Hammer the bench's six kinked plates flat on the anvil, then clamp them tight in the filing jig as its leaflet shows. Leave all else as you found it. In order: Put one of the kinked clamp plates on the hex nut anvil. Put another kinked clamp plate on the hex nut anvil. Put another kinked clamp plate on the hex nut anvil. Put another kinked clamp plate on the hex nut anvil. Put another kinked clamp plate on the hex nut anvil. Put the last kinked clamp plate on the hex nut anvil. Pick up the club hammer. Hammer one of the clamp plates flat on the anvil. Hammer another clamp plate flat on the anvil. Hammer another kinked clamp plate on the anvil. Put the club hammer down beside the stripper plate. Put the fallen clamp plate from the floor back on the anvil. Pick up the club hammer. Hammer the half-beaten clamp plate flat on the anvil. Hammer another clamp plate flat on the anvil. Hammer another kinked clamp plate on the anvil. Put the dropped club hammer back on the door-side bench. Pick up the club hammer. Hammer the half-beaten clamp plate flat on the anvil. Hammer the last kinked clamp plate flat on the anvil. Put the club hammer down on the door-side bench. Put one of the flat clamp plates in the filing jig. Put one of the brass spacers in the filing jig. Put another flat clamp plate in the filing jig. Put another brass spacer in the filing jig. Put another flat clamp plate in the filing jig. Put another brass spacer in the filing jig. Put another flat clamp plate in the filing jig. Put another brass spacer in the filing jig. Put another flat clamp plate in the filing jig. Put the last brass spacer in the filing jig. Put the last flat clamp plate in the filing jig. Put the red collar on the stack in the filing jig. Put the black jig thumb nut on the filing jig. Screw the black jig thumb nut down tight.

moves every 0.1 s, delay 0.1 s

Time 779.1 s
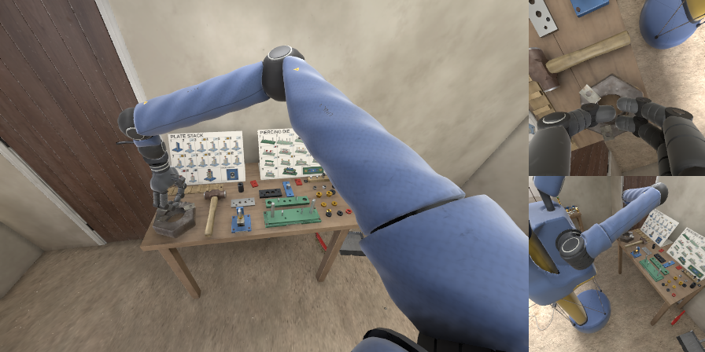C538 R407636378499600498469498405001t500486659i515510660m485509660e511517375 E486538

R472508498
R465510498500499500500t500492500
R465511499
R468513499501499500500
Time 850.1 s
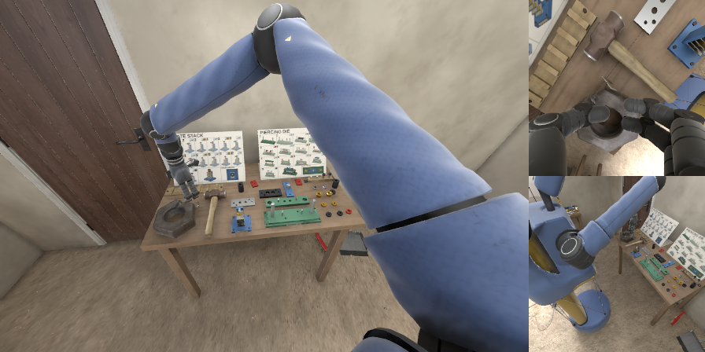C538 R422637392501600500577499436017t500478658i515518659m485517659e515495367 E486538

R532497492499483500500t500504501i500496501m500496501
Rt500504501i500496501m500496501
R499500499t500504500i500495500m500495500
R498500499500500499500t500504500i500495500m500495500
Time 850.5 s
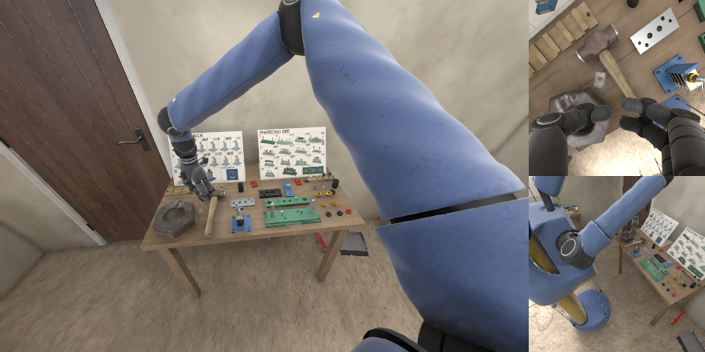C538 R430636390501600499586499448009t500482659i515514660m485514660e520491367 E486538

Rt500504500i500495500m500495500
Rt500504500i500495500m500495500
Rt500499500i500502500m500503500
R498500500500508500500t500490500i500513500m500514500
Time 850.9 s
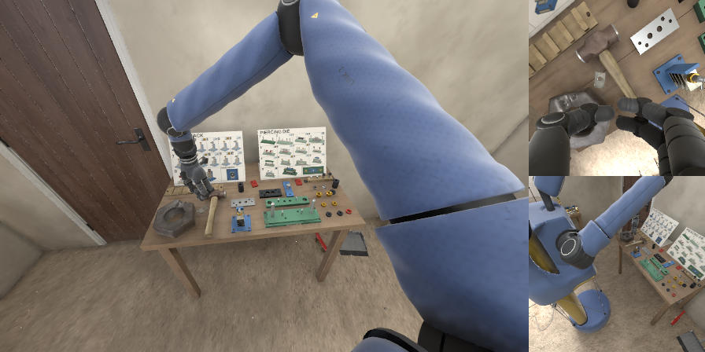C538 R430636390501600499586498448000t500487659i515509660m485508660e520491367 E486538

R496502502500519500500t500482501i500518500m500518500
R495504504500531500500i500517500m500517500
R494504505500540500500m500510500
R496504505500544500500e504524512
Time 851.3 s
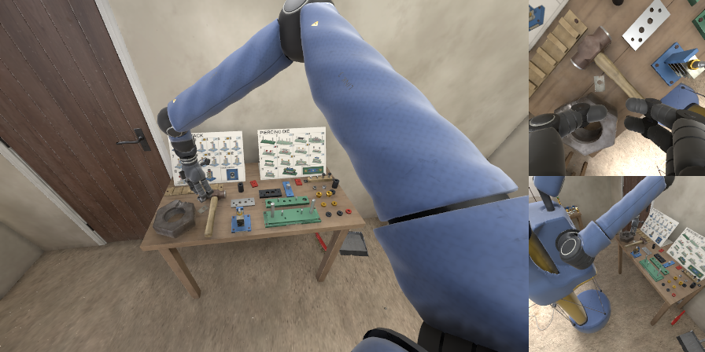C538 R429637392501600499564498424033t500470660i515526660m485526660e522498371 E486538

R496503504500545500500e504522510
R496502503500545500500t500500499
R495503503500545500500
R496502504500545499500
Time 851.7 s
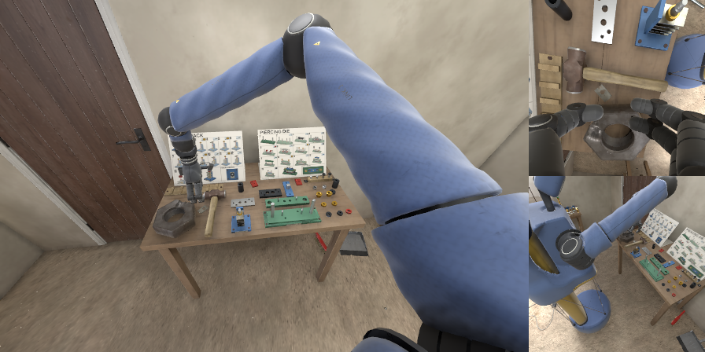C538 R427639394500600498505498400038t500469659i515529660m485529660e525507375 E486538

R496503504500546499500e501522508
R496503503500546500500e501520507
R496503503501545500500
R496502503500544500500
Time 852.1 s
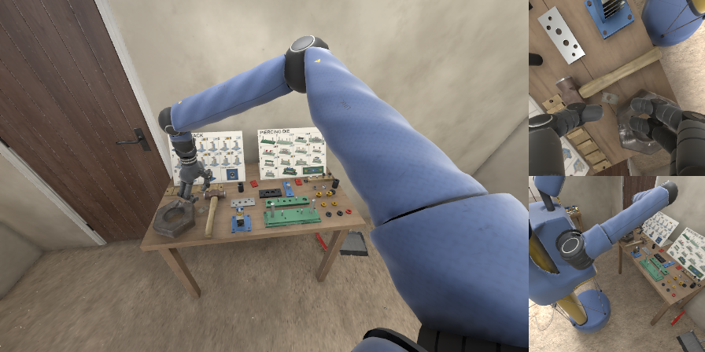C538 R425641396499600499436498423038t500469659i515530660m485529660e527515378 E486538

R497503503500545499500
R497502503500545499500e499521505
R495502503500546500500
R495502502500545500500e496512502
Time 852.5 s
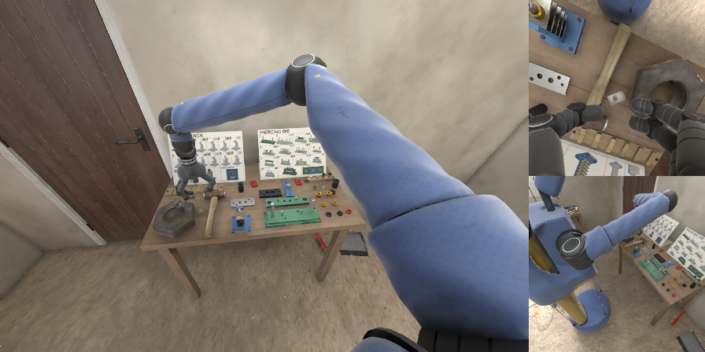C538 R424642398499600500404499470038t500469659i515530660m485529660e527524381 E486538

R496504503500545499500e492503499
R495502504500545500500e493506500
R496503504500546500500e494506500
R497504503500543500500e492503499
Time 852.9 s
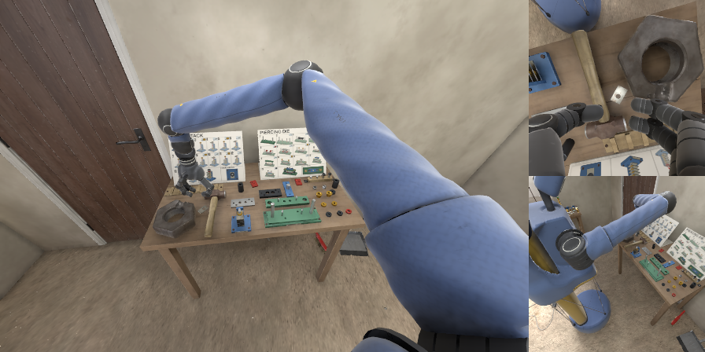C538 R423644400499600500407499536038t500469659i515530660m485529660e526525381 E486538

R497505502500539500500e494510501
R497504502500532500500e496514502
R498504502500524500500
R497511502501513500500
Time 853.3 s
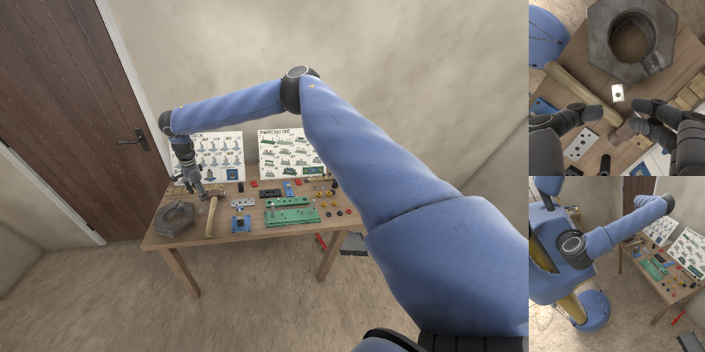C538 R422646401499600500440499580038t500469659i515530660m485529660e524528381 E486538

R497522502501505500500
R497526501
R498522500
R499512499
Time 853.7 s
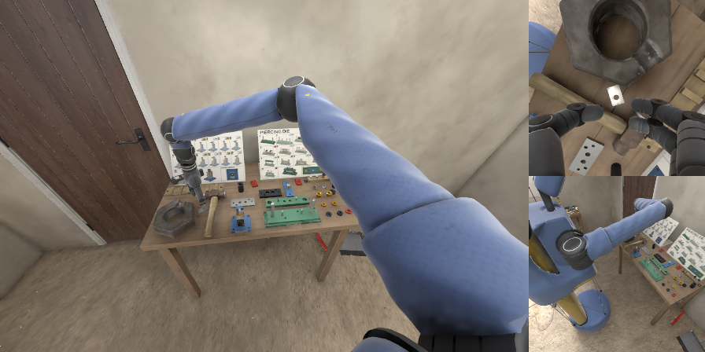C538 R421655402499600501443499582038t500469659i515530660m485529660e522535382 E486538

R500504498
R500499498500500500500
hold
hold
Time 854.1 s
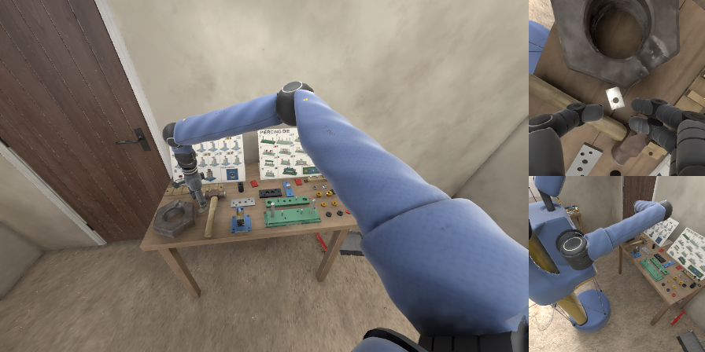C538 R421657402499600501443499582038t500469659i515530660m485529660e522536382 E486538

R499506498t500499500i500501500m500502500
R498514497
R498518497i500501500e495511500
R499518498501500500500
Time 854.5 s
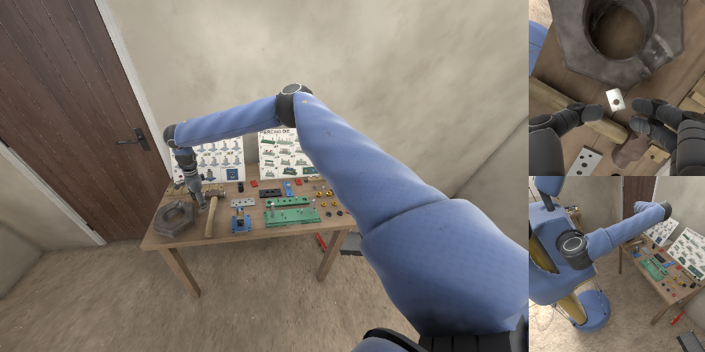C538 R421662402499600501443499582040t500468658i515530660m485531660e521539382 E486538

R500518499
R500518499
R500514499
R499512498
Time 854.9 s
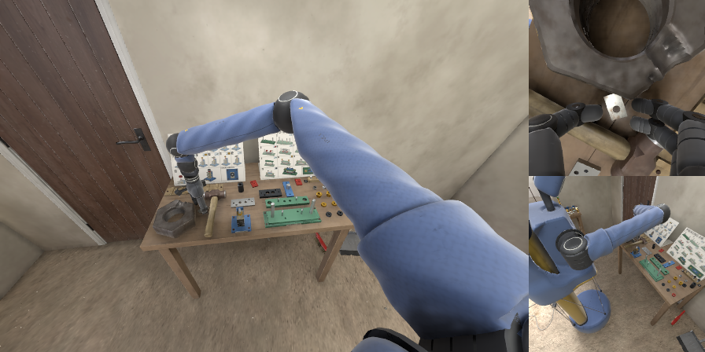C538 R421669402499600501443499582040t500468659i515531660m485531660e520544382 E486538

hold
hold
R500498500
R500499499
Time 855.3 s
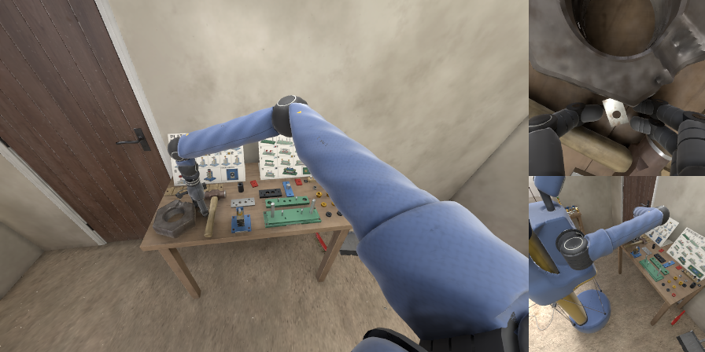C538 R421671402499600501443499582040t500468659i515531660m485531660e520545382 E486538

hold
R499500499
R499501499
R499502499
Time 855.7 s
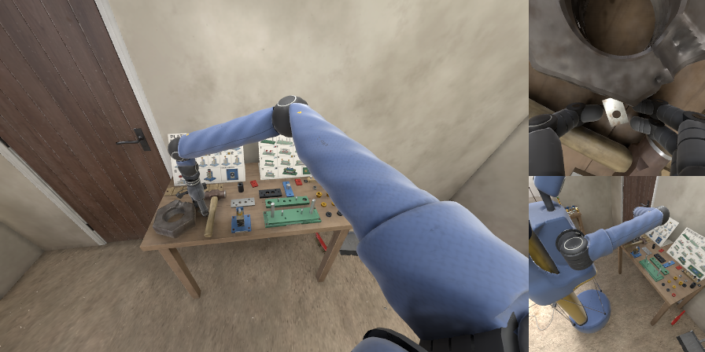C538 R421672402499600501443499582040t500468659i515531660m485531660e520546382 E486538

R500502499
R500502499
R500502499
R499499499
Ri500501500
